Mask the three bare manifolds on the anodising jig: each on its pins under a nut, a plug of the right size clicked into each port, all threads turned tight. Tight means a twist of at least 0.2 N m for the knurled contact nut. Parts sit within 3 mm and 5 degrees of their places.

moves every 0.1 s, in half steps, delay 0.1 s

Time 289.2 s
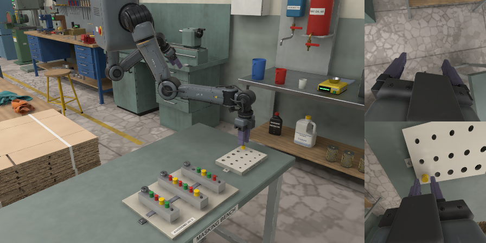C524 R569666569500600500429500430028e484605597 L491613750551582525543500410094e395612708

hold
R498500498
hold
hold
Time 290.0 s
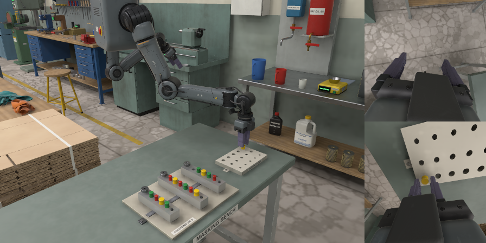C524 R569669569500600500429500430028e484605598 L491613750551582525543500410094e395612708

R500516500
R500508498
hold
hold
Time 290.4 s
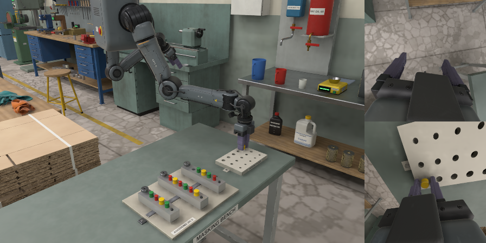C524 R568672569500600500429500430028e484605598 L491613750551582525543500410094e395612708

R500500500500500500472
hold
hold
hold
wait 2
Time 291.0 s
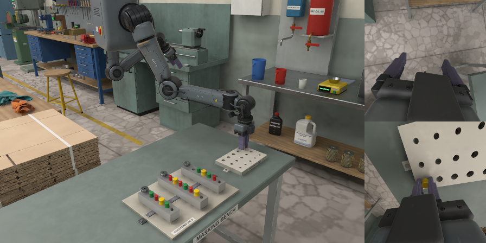C524 R569672569500600500429500430017e484605598 L491613750551582525543500410094e395612708

R500500500
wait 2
R500482500
R496464496
R482450482
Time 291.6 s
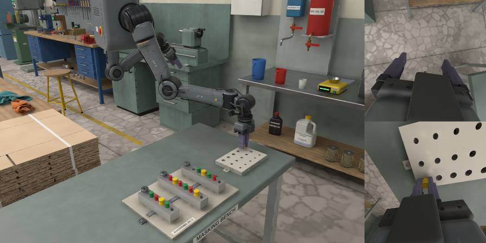C524 R568669569500600500429500430017e484605598 L491613750551582525543500410094e395612708

R462446466
R439460445
R421482427
R413494419
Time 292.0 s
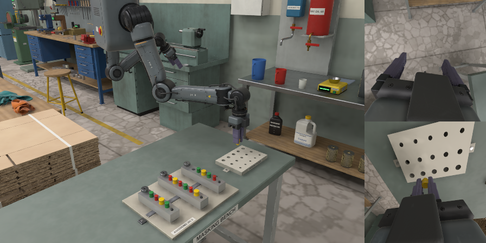C524 R558659559501600500429500430017e477607595 L491613750551582525543500410094e395612708

R411498417
R411500417
R411502417
R411502417
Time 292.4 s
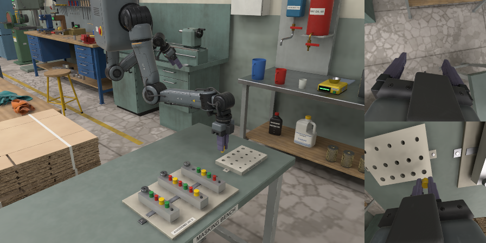C524 R538659540500600500429500430017e466610594 L491613750551582525543500410094e395612708

R411500417
R411500417
R417500423
R433500437
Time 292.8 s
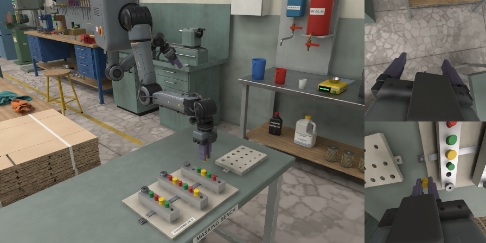C524 R518659522500600500429500430017e461610592 L491613750551582525543500410094e395612708

R451500451
R470502472
R486502488
R496504496
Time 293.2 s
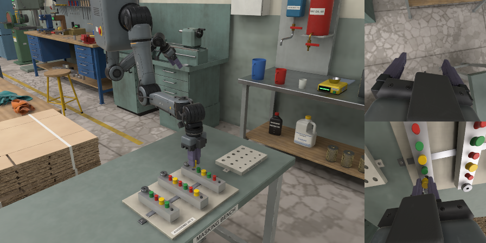C524 R508659513500600500429500430017e460610590 L491613750551582525543500410094e395612708

R500506498
hold
hold
R500502502
hold
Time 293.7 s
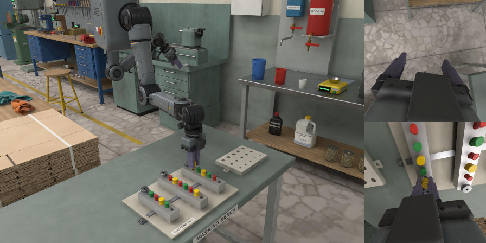C524 R508660513500600500429500430017e460610589 L491613750551582525543500410094e395612708

R500500500
hold
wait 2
R500502500
R500508500
